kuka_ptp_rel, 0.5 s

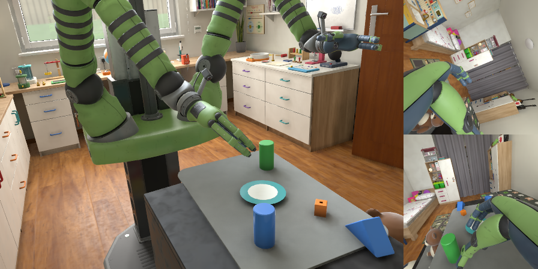R joints -31 33 -4 130 27 -45 20, 604 50 69, 42 58 -70, 90 -38 23, 66, tips 15 -2 145, 23 79 144, 6 79 144. L joints 36 -1 -7 134 115 61 -59, 536 415 258, 67 -73 9, -74 -66 14, 118, tips 15 27 141, 23 -110 144, 6 -110 144. Torso joints 443. Camera 1176 -299 364, -86 36 -36, 42 91 -8

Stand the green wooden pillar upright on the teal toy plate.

R: PTP_REL {A1 -0.37, A2 -0.27, A3 0.17, A4 0.53, A5 0.55, A6 -0.34, A7 -0.13}
R: GRIP(59.2)
R: SET_thumb({thumb_x 0.4, thumb_y 4.7, thumb_z 0.8})
R: SET_index({index_x 0.0, index_y 0.4, index_z 0.0})
R: SET_middle({middle_x -0.1, middle_y 0.4, middle_z 0.0})
